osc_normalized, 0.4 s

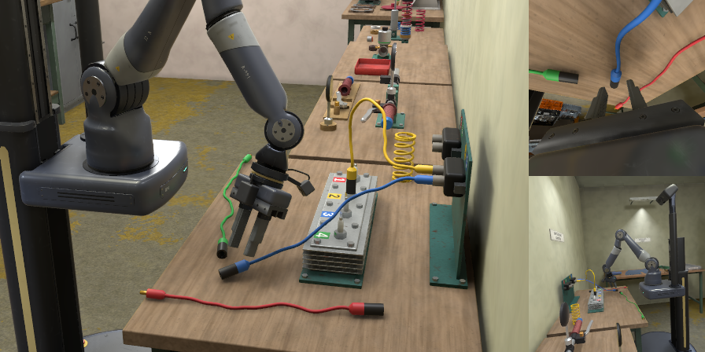R 389 -229 61, -28 -35 -90, 77 -63 0, 37. Base. Camera 673 -1360 659, -20 91 -37, 98 21 0

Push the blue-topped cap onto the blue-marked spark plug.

[-0.053, -0.049, -0.045, 0.012, -0.021, -0.347, 0.32, 0.000, 0.000, 0.000]
